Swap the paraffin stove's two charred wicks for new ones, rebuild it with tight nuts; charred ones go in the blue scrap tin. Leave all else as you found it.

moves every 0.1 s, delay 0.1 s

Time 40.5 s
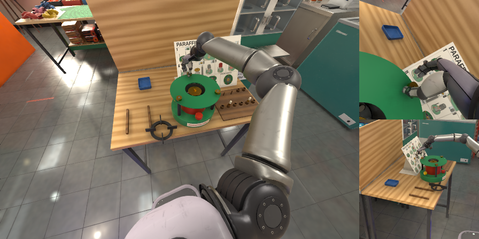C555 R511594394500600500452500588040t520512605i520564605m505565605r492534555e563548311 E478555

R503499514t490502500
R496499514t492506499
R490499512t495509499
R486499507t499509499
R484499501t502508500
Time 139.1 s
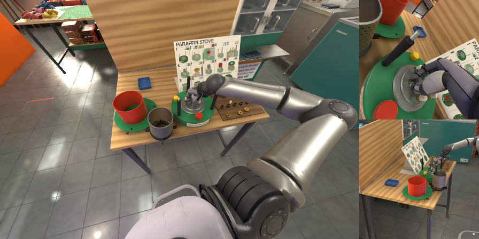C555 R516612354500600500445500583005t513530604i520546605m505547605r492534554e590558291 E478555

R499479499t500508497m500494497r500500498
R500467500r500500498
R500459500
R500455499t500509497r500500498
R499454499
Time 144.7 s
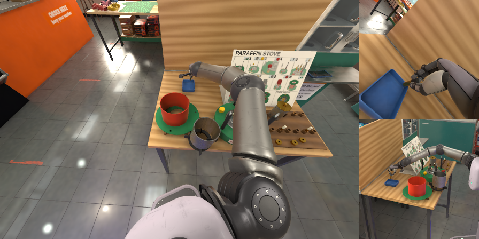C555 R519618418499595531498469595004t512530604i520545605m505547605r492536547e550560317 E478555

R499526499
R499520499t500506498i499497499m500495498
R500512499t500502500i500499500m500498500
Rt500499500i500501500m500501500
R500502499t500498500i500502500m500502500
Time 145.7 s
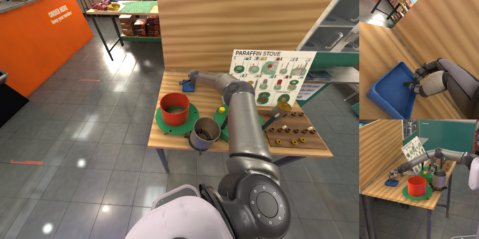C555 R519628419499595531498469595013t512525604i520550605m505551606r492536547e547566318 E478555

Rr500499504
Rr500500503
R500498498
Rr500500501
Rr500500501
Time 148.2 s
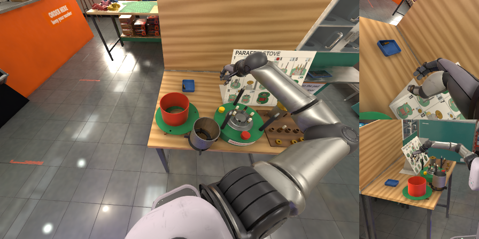C555 R557595376498599514482486597022t513522604i520557605m505557605r492534556e598572281 E478555

R551481443492494498500
R550492444492494498500
R544511451493495498500
R535528460494496499500
R523534474
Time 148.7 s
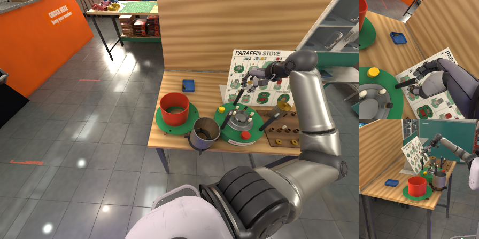C555 R576588354499600505473495596022t513522604i520557605m505557605r492534556e600587270 E478555

R512532486
R504521494
R500511498499499499500
hold
hold
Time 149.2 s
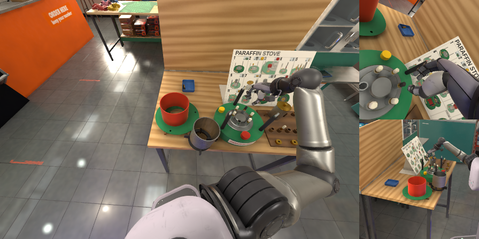C555 R583599346500600500470500596022t513522604i520557605m505557605r492534556e599596262 E478555

hold
hold
hold
hold
R499500501
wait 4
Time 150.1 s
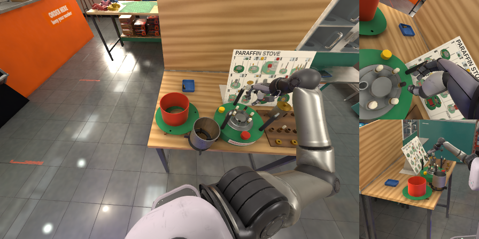C555 R583600346500600500470500595022t513522604i520557605m505557605r492534556e599595262 E478555

R498509500500501500500
R498518499
R498526499e496514490
R499528499t500504500i500497500m500495500
R499525500t500505500i500496500
R499520500i500496500m500494500
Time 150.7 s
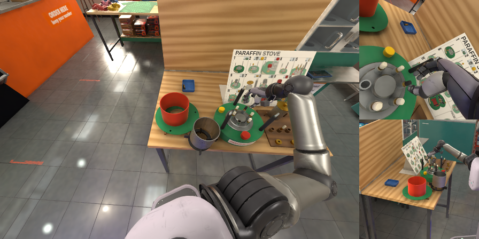C555 R583606346500600500471500596021t513522604i520556605m505556606r492534556e598599260 E478555

R499512500t500504500i500496500m500494500
Rt500504500i500496500m500494500
Rt500504500i500496500m500494500
Ri500495500
Rt500499500i500495500m500500499
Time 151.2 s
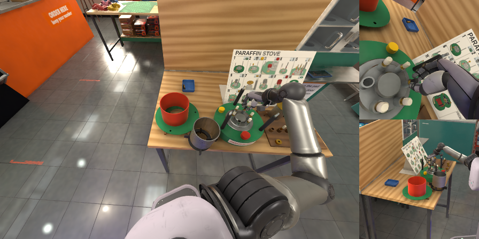C555 R583611346500600500471500596008t513528605i520550605m505547606r492534556e598600258 E478555

Ri500495500
Rt500505499i500499500m500496499
Rt501512497i499499499m500494498r500500498
Rt501514496i499498498m500493497
Rt501512496i499496498r500500497
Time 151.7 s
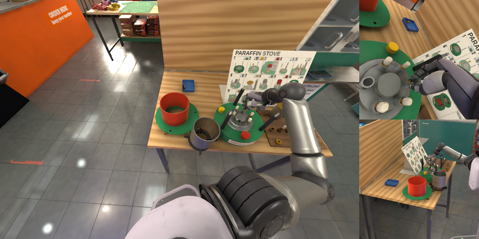C555 R583611346500600500471500596006t513528605i520546606m505546606r492534555e598600258 E478555

R499498500m499493497
R499490499r500500498
R499480499t500511496i499495498r500500498
R499470500r500500498
R498466500r500500498
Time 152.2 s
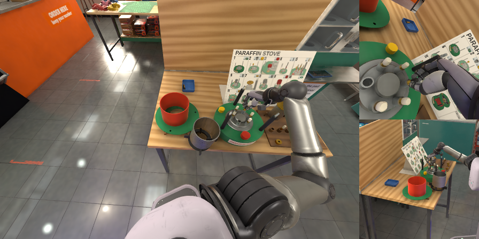C555 R583609346500600500471500596004t514530604i520547605m505546606r492534551e598600259 E478555

R498468500r500500498e502489513
R499474499r500501498
R499483500t499510497i499496499r500501498
hold
hold
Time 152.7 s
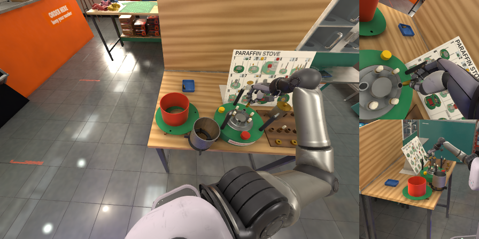C555 R583599346500600500471500596004t514530604i520546605m505546606r492535548e599596263 E478555

Rr500501499
hold
hold
R497486502
R493472506501501500500
R485457516502502500500
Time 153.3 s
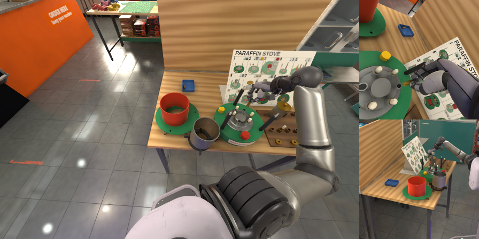C555 R583597346500600500471500596004t513530604i520546605m505546606r492536547e599595264 E478555

R475452526504503500500e504458527
R466456536505504501500e502452529
R460467542506505501500
R456489546506505501500
R455509548506505501500t499512496i499495498m500492496r500501500
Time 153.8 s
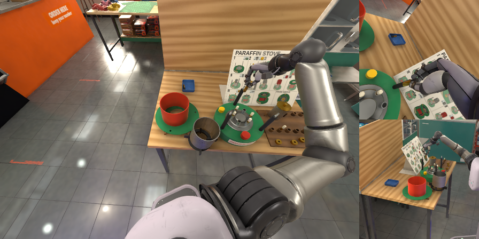C555 R574581356500600504475496597004t513530604i520546605m505546606r492536547e600580273 E478555

R454524550507505501500t500514495
R454530550507505501500i498494498m499491496
R454533550507506501500
R453534550507506501500
R453534550507506502500
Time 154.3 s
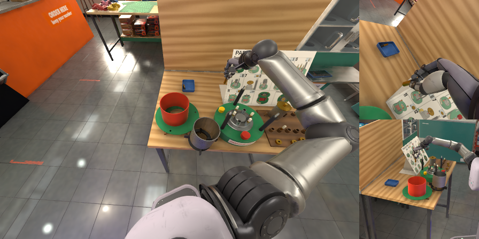C555 R559586374499599511481489598004t513530604i520546605m505546606r492537547e596566284 E478555

R453534550508505502500
R454533550508505501500
R454533550508505501500
R454533549507505501500
R453533549507505501500
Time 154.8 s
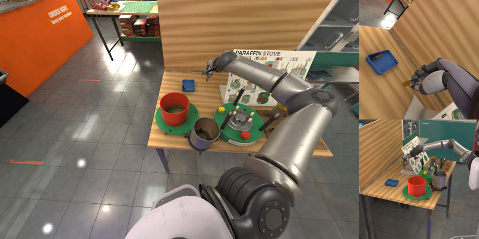C555 R541599394499598520489480597003t513530604i519546605m505545606r492537547e581555300 E478555

R455532547507505501500
R458530544507505501500
R466524535506504501500
R475518526
R485510515t499514495i499494497m500492496
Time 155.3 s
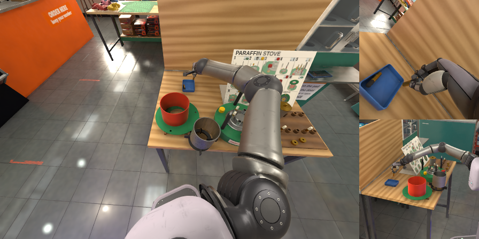C555 R522613414499596529496471596003t513530604i519546605m505545606r492537547e558558315 E478555

hold
Rt498510497i500496498m500494497
hold
R500499499501500500500i499497499
hold
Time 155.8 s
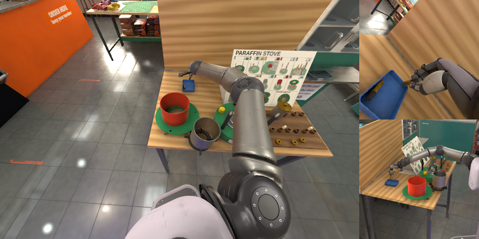C555 R519616419499595530497470595004t513529605i520546605m506546606r492537547e551561317 E478555

hold
R500498499
Rt500511496i499496498m499493496
hold
Rt500512496m499492496
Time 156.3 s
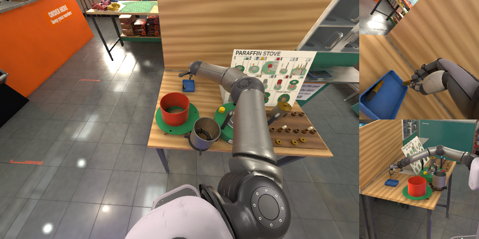C555 R519616419499595531497469595004t512529605i520546605m505546606r492537547e551561317 E478555

R500497498
hold
hold
hold
Rt500512496i499495499
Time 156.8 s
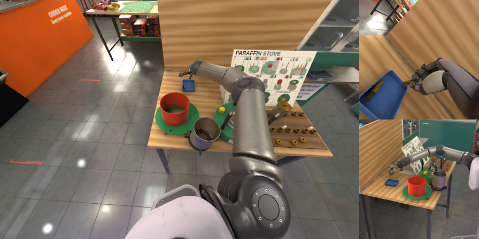C555 R519615419499595531497469595004t512530604i520546605m504546606r492537547e552561317 E478555

hold
Rt500513496i499495498
R500504499m500491496
R500513499i499495498
R500522498t500513495
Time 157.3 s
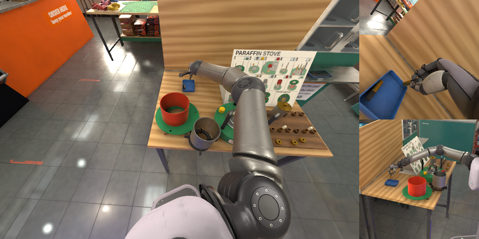C555 R519615419499595531497469595003t512530604i520546605m504546606r492537547e552561317 E478555

R500528499
R500529498
R500525499
R500518498t500507498i499497499m500495498
R499509499t500500501i499500500m500499500
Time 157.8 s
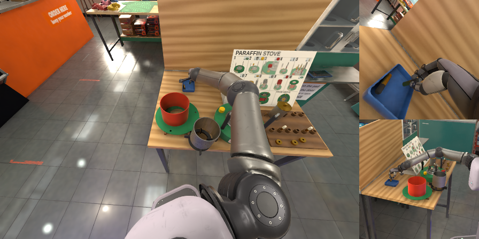C555 R519625418499595531497469595003t513530604i520546605m504546606r492537547e550565318 E478555

R499504499t500499500i500502500m500501500
Rt500498500i500503500m500503500
Rt500497499i500504500m500504499
Rt500492499i500508500m500511499r500499502
Rt500494500m500509499r500499504
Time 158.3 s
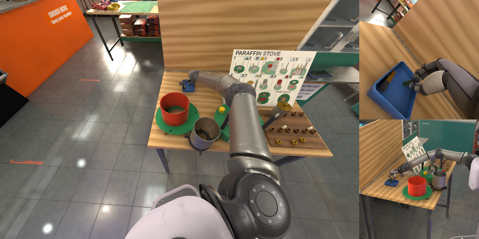C555 R519628419499595531497469595008t513528605i519549605m504548606r492537547e549567318 E478555

Rt500497500m500505500r500499504
Rm501501500r500499505
Rr500499504
Rr500499504
Rr500499502
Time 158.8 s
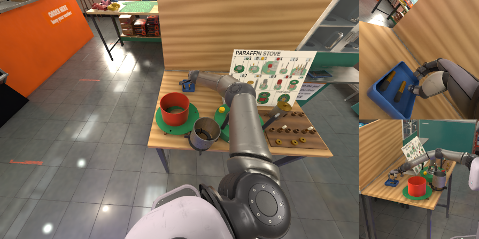C555 R519628419499595531497469595022t512522604i519556605m505557606r492535553e549567318 E478555

hold
hold
hold
hold
hold
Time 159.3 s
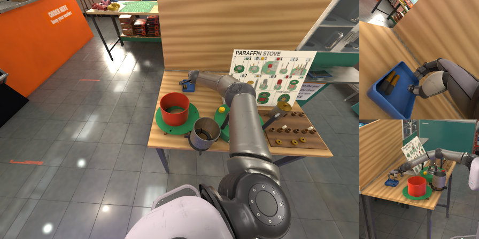C555 R519628419499595531497469595022t513522604i519556605m505557605r492534555e549567318 E478555

R500485498e507495498
R502471496
R512457488498496499500
R524452478496493499500
R537455468494489498500
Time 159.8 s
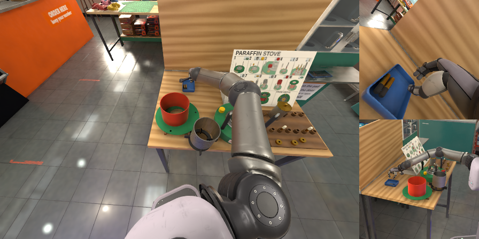C555 R520622418499595531497469595022t513522604i519556605m505557605r492534555e552564317 E478555

R545460461493486498500
R549465457492484497500
R549468455492483497500e560500461
R549468455492483497500e554507460
R549468455492483498500e548512460
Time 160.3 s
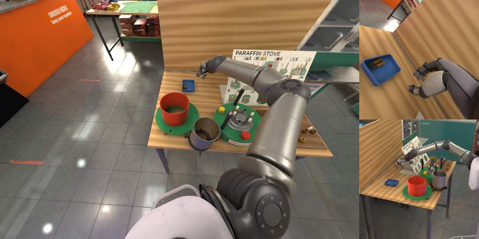C555 R537607404498598522480478595022t513522604i519556605m505557605r492534555e575556306 E478555

R550468455491483498500e540515463
R550469455491483498500
R550469455491483497500
R549469455492483497500
R547470457492484497500
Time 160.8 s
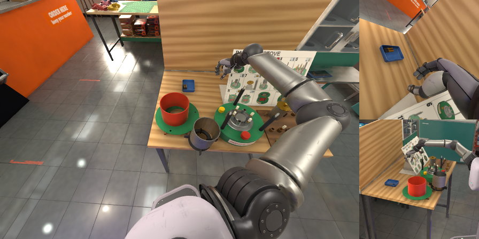C555 R556594387497599511458489590022t513522604i519556605m505557605r492534555e591561291 E478555

R544472460492485497500
R536477468493488498500
R526483476495491498500
R516490486497494499500
R507495493498497499500
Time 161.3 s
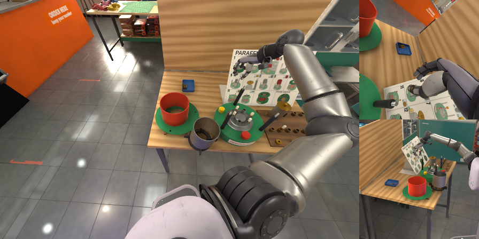C555 R572584372499600502442498581022t513522604i519556605m505557605r492534555e596565284 E478555

hold
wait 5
R499500500
hold
hold
hold
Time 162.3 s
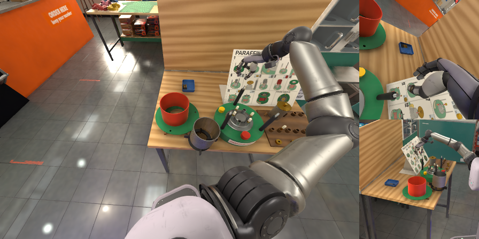C555 R574584371500600500440500580022t513522604i519556605m505557605r492534555e596565284 E478555

B499500499
B494497490
B485491473
R501499497 B475485455
B467481442
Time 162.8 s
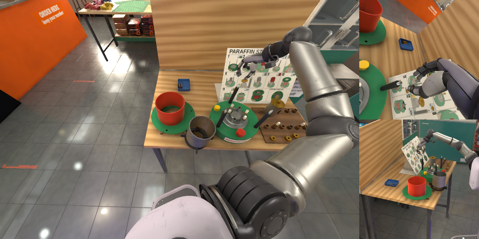C555 R575584370501600500440501580022t513522604i519556605m505557605r492534555e595565285 E478555

B464480436
B465481437
B469483446
B477487460
B488493479
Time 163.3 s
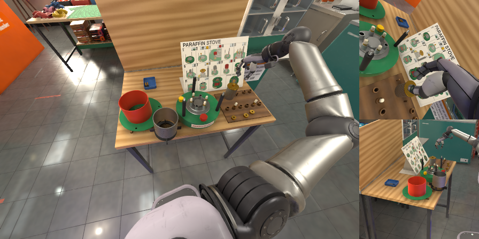C555 R574584371500600500440500580022t513522604i519556605m505557605r492534555e595565284 E478555

hold
hold
hold
hold
hold
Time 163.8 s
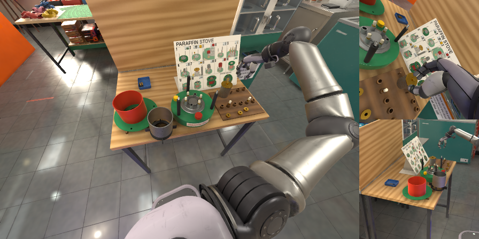C555 R574584370500600500440500580022t513522604i519556605m505557605r492534555e596565284 E478555

hold
hold
R499513500
R499528500500501500500
R500547500500502500500
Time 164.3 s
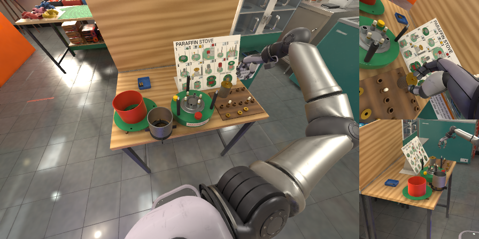C555 R574585371500600500440500580022t513522604i519556605m505557605r492534555e596565284 E478555

R499559500500503500500
R499564500
R498562499500502500500
R499551499500502500500
R499537499
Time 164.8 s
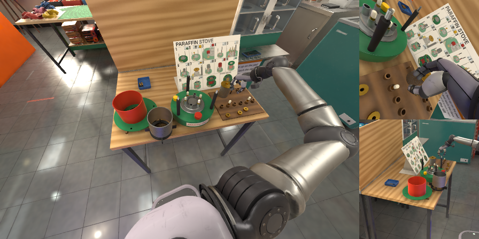C555 R574606371500600500442500582022t513522604i519556605m505557605r492534555e598571280 E478555

R499521499
R499510499
hold
hold
hold
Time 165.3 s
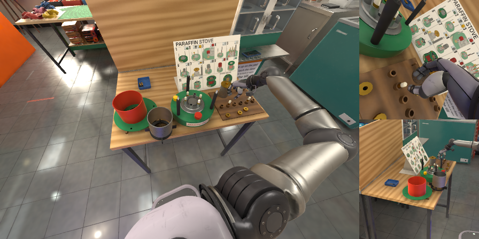C555 R574616371500600500443500582022t513522604i519556605m505557605r492534555e598573279 E478555

R500508499
R500517499
R500524499
R500526499t500504500i500497500m500495500
R500523499i500496500
R499518499t500504500i500496500m500494500
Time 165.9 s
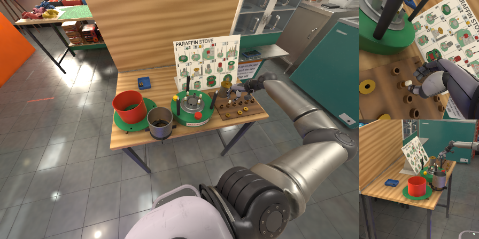C555 R574622371500600500443500582020t513523604i519556605m505556606r492534555e598574279 E478555

R499511499t500504500i500496500m500494500
Rt500504500i500496500m500494500
Rt500504500i500496500m500494499
Rt500502500i500495500
Rt500499500i500495500m500500499
